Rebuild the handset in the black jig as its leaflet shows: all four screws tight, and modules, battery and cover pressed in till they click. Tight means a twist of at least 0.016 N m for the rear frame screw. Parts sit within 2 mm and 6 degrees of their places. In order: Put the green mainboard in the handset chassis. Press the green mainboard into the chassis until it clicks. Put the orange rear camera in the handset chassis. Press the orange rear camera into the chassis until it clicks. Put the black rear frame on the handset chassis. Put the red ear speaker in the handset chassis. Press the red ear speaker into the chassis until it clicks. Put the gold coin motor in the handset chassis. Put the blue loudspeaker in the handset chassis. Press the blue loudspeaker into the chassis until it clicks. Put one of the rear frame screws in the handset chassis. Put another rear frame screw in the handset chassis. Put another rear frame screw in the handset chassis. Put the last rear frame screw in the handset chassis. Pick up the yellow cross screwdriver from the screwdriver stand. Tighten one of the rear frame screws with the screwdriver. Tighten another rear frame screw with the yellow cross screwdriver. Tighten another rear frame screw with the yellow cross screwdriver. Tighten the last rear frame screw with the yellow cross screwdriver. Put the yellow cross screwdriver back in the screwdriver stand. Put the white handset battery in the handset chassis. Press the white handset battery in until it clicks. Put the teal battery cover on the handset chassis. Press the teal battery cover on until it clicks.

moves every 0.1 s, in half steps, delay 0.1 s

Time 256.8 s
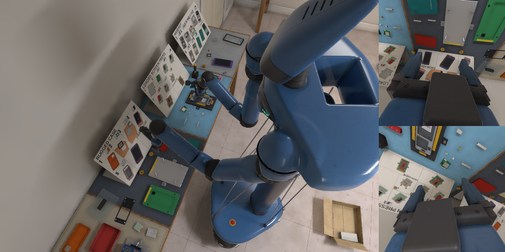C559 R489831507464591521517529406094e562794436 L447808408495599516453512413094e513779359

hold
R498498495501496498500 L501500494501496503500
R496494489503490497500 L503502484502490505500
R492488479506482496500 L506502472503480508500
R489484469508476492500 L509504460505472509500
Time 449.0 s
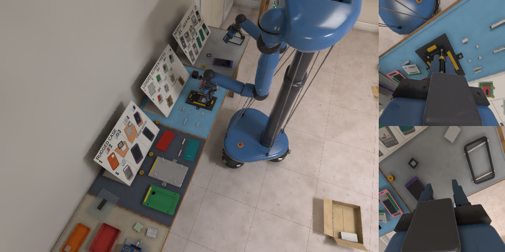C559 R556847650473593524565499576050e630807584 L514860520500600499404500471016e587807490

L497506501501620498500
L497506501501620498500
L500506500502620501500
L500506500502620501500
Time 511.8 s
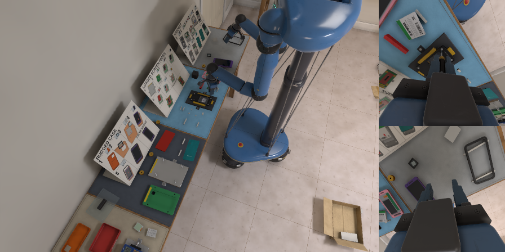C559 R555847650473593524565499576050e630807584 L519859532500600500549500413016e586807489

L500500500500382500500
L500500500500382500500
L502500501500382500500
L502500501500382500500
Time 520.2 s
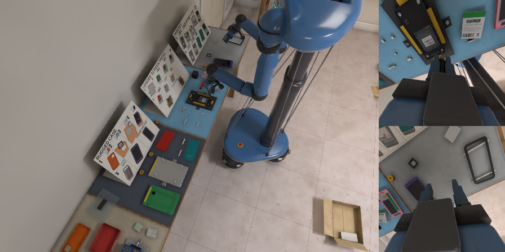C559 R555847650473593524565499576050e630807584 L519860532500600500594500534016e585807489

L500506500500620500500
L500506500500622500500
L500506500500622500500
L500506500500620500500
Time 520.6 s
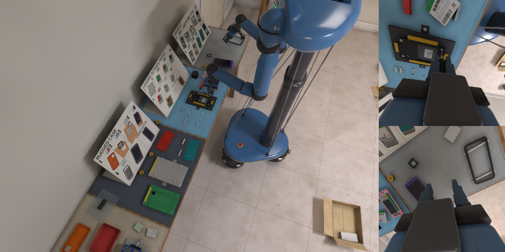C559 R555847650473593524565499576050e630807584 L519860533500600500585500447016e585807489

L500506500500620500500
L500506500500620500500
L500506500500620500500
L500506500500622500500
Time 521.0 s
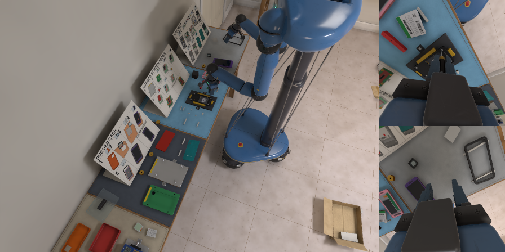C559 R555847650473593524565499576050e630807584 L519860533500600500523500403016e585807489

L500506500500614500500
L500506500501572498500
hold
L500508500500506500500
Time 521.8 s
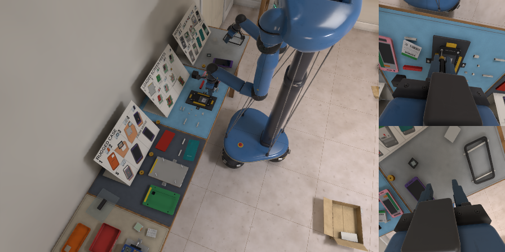C559 R556847650473593524565499576050e630807584 L519860533500600500460500408016e585807490

L500492500500452500500
L500494500500406500500
L501498498500386500500
L501500498500382500500
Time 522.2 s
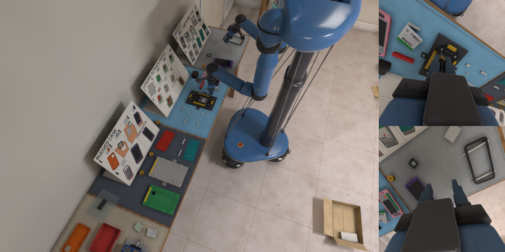C559 R555847650473593524565499576050e630807584 L518859533500600500517500401016e585808489

L501500498500382500500
L500500500500382500500
L500500500500382500500
L500500500500390500500
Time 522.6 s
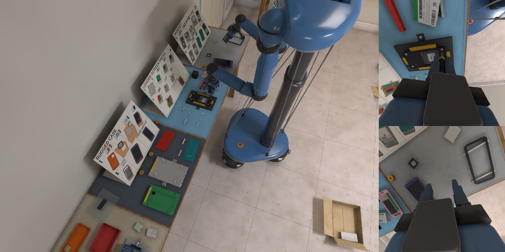C559 R555847650473593524565499576050e630807584 L519860532500600500582500443016e585807489

L501506498500432500500
L503512499500484500500
L502510501500538500500
L500506500500578500500
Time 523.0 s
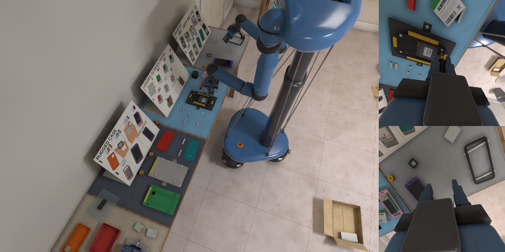C559 R556847650473593524565499576050e630807584 L519860532500600500595500468016e586807489

L500506500500596500500
L500508500500594500500
L500508500500560500500
L500508500500522500500
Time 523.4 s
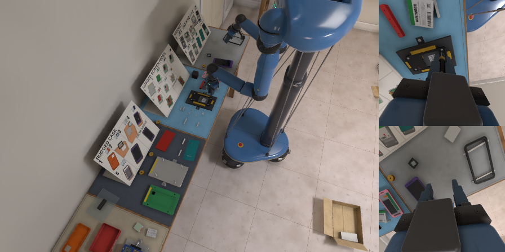C559 R556847650473593524565499576050e630807584 L519860532500600500560500420016e586807489

hold
hold
L500500500
L500492500
L500480500
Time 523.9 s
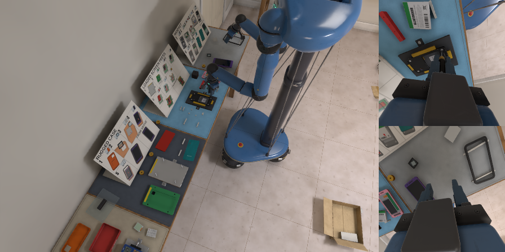C559 R555847650473593524565499576050e630807584 L519860532500600500559500419016e586808489

L500472500
L498470506500494500500
L493472512501486498500
L487478525501474498500
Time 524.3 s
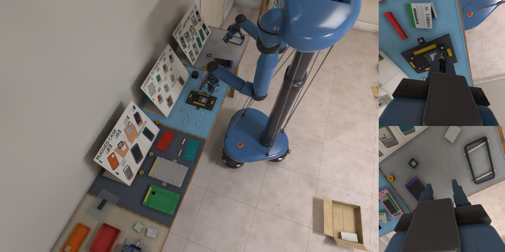C559 R555847650473593524565499576050e630807584 L518854533500600500562500421016e584808490

L483486539498462499500
L475492552500446500500
L469494565500430500500
L465496576500418500500
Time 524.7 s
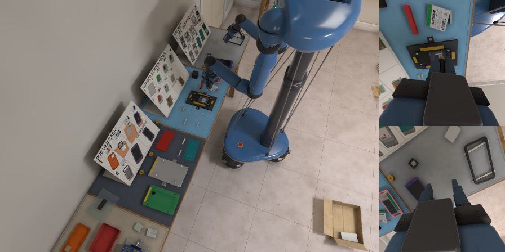C559 R555847650473593524565499576050e630807584 L514852543500600500585500447016e575807497

L461498584500412500500
L461500584502410501500
L460498583502410501500
L460498583502410501500
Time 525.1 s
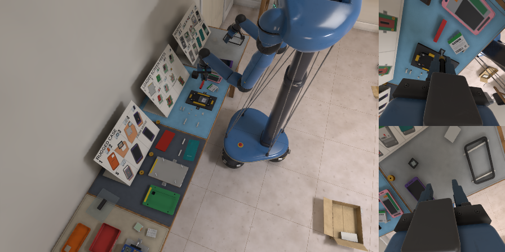C559 R555847650473593524565499576050e630807584 L505852561500600500599500511016e562804510

L461498585500410500500
L461500584500412500500
L465500576502418501500
L470502563502432501500
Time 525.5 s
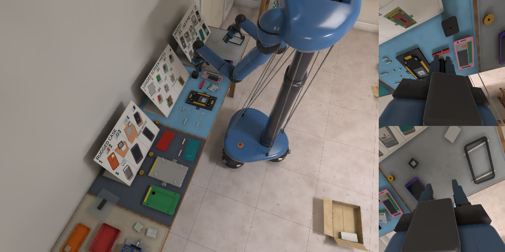C559 R555847650473593524565499576050e630807584 L496852579501600499571500570016e550797524

L477502549502446501500
L483502534502460501500
L490500524500474500500
L495500511500488500500
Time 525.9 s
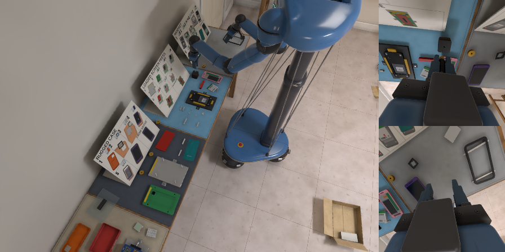C559 R555847650473593524565499576050e630807584 L492852589501600500540500591016e545792531

hold
hold
hold
hold
L500502500500498500500
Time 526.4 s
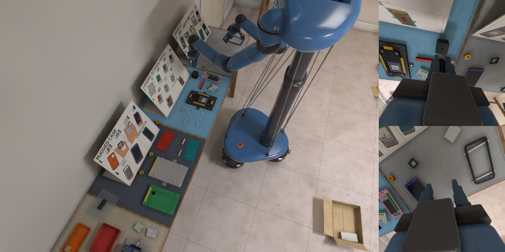C559 R555847650473593524565499576050e630807584 L491852590500600500538500593016e545791531

L500506500
L500512500
L501518498
L501524498
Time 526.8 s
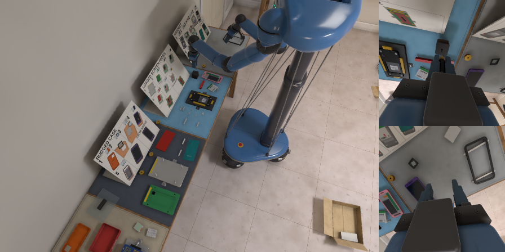C559 R555847650473593524565499576050e630807584 L491855590500600500537500593016e545791531

L500528500
L500530500
L500530500
L500524500
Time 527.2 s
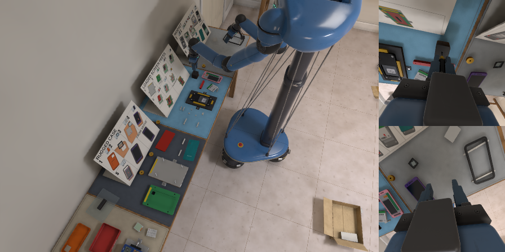C559 R555847650473593524565499576050e630807584 L491860590501600500537500593016e544791532

L500516500499502502518
L500508500
L500502500500500500500
hold
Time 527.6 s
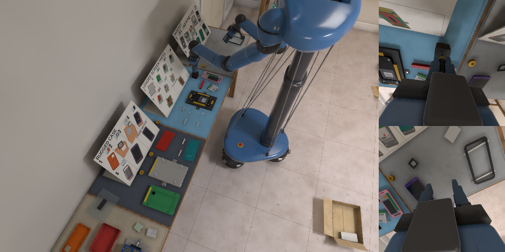C559 R555847650473593524565499576050e630807584 L491864590500600500538500593016e544790532

hold
hold
hold
hold
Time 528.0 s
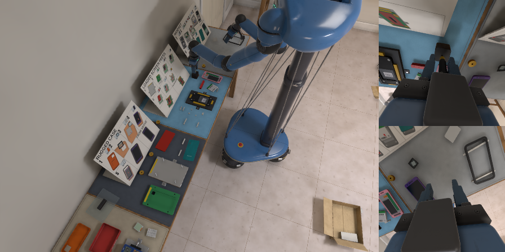C559 R555847650473593524565499576050e630807584 L491864590500600500537500593034e544790532

hold
L501494498
L501486498
L500478500
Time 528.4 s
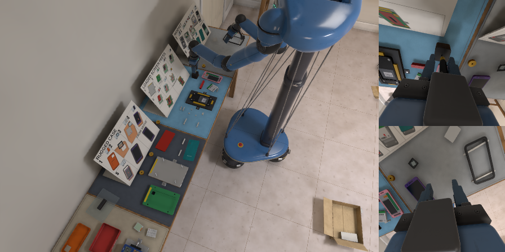C559 R555847650473593524565499576050e630807584 L491863590500600500537500593034e544791532

L500472500
L500464500
L502458501
L502450501
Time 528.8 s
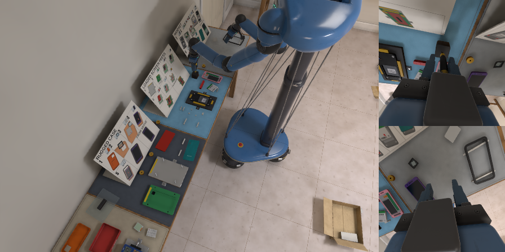C559 R555847650473593524565499576050e630807584 L491856590500600500537500593034e545791531

L501446498
L502452496503506503500
L505462493507514505500
L511472490508522508500
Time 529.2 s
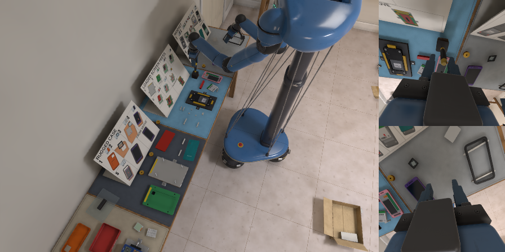C559 R555847650473593524565499576050e630807584 L492846590498600502540499591034e547793529

L515482487508530512537
L519496482507538514500
L521506476507546514500
L527518473508556517500
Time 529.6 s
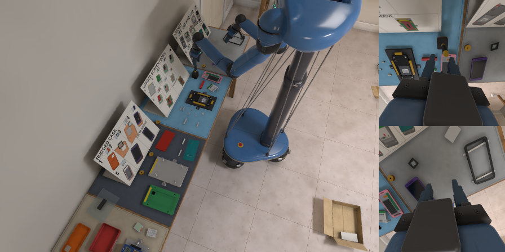C559 R555847650473593524565499576050e630807584 L495843586491599509562499578034e554799521

L531528470505564518500
L535532465502568516500
L537532464498568514500
L538534462493568510500
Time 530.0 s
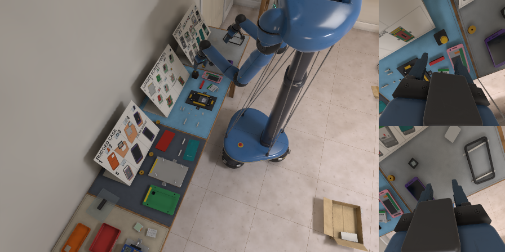C559 R555847650473593524565499576050e630807584 L501848580486597517589505545071e563804512

L538536462489570506500
L538534462487568501500
L539534460485568495500
L538532462482564490500
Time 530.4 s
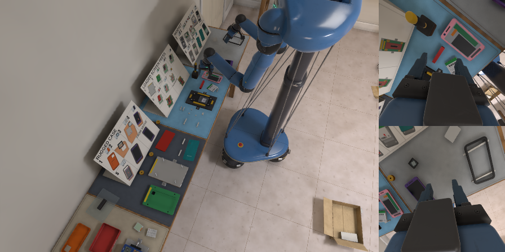C559 R555847650473593524565499576050e630807584 L510855572490598517599511494071e570806504

L537532464482560486500
L533534469484554482500
L527536473484546482500
L523534477487534484500
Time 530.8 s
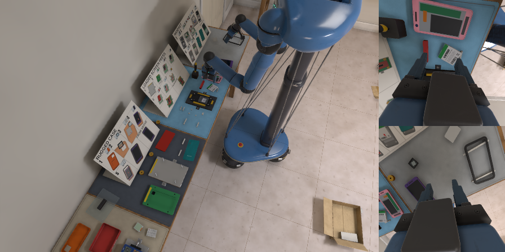C559 R555847650473593524565499576050e630807584 L518863564506600506586498450071e570807503

L519532482489526486500
L513528486491520490500
L508524492495512491500
L504520495
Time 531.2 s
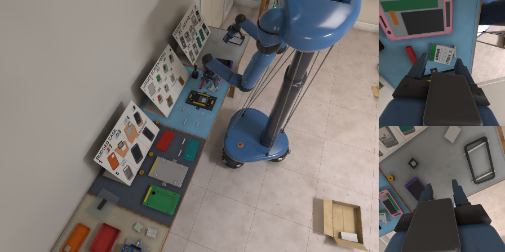C559 R555847650473593524565499576050e630807584 L522871560517598494571483432071e567806506

L501516498
L500510500500500500500
L500504500
hold
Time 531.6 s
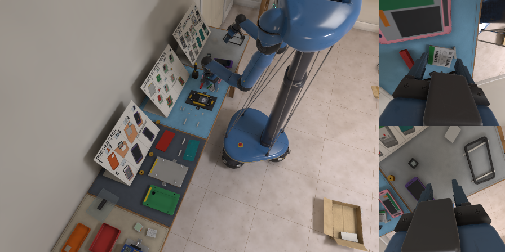C559 R555847650473593524565499576050e630807584 L522874559519598493571482431071e567806506

L500500500
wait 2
L500502500
L498506499497502501500
L498512499
